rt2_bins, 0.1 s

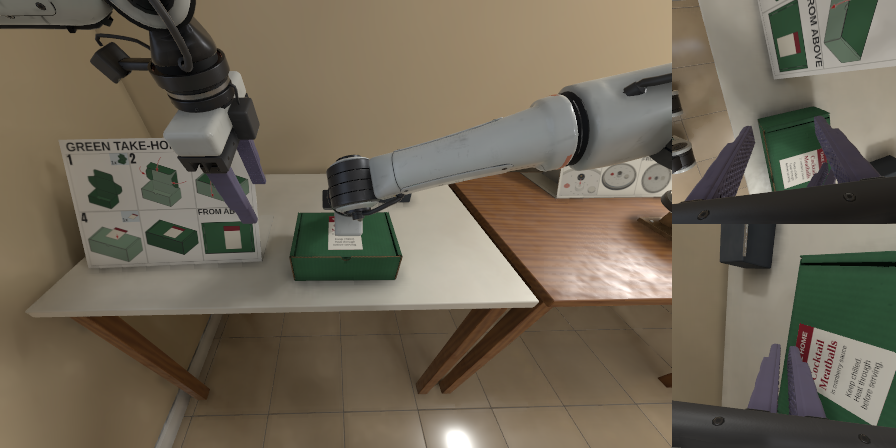R 596 7 119, 73 4 -68, -68 -4 -73, 10. L 471 162 233, 29 1 -96, 96 6 29, 75. Base. Head 3 40. Camera 156 5 443, 76 4 -65, 5 -100 0

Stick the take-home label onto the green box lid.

0 122 123 139 128 128 128 187 128 128 128 128 128 128 106 128 128 128 128 128
